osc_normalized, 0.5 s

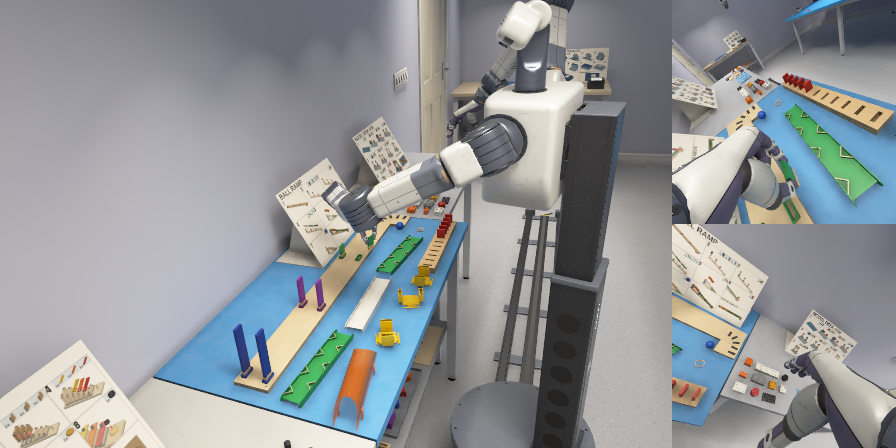R 409 -473 334, 0 0 -100, 100 0 0, 96, tips 15 -12 123, 21 106 124, 4 106 125, -13 107 122, -28 104 102. L 544 12 88, -17 1 -99, 5 100 0, 12, tips 15 -29 124, 15 -67 125, 6 -45 63, -10 -42 56, -22 -41 51. Base. Camera -291 1254 842, 56 -71 -42, -81 -58 -9

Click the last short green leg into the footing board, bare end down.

[0.000, 0.000, 0.000, 0.000, 0.000, 0.000, -1.00, 0.000, 0.000, 0.000, 0.000, 0.000, 0.000, 0.000, 0.000, 0.000, 0.000, 0.000, 0.000, 0.000, 0.000, 0.000, 0.194, 0.132, -0.118, 0.006, 0.001, 0.341, 1.00, 0.000, 0.000, 0.000, 0.000, 0.000, 0.000, 0.000, 0.000, 0.000, 0.000, 0.000, 0.000, 0.000, 0.000, 0.000, 0.000, 0.000, 0.000]
